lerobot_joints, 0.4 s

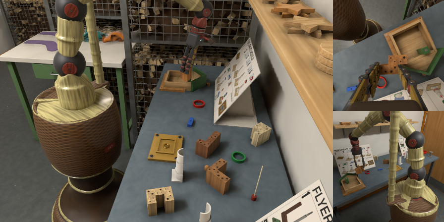R joints -52 13 26 85 5 67 -135, 345 441 160, -18 -10 -98, -9 99 -8, 50. Torso joints 131. Base. Camera 947 -588 701, -48 68 -56, 82 58 -1
{"j1.pos": -52.1, "j2.pos": 12.6, "j3.pos": 25.6, "j4.pos": 85.5, "j5.pos": 5.0, "j6.pos": 66.7, "j7.pos": -135.1, "grip.pos": 38, "t1.pos": 130.6, "forward.pos": 0.0, "left.pos": 0.0, "turn_left.pos": 0.0}

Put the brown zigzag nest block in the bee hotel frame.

{"j1.pos": -58.1, "j2.pos": 16.0, "j3.pos": 24.7, "j4.pos": 81.9, "j5.pos": 7.8, "j6.pos": 69.7, "j7.pos": -147.2, "grip.pos": 31, "t1.pos": 130.6, "forward.pos": 0.1, "left.pos": 0.3, "turn_left.pos": 0.0}
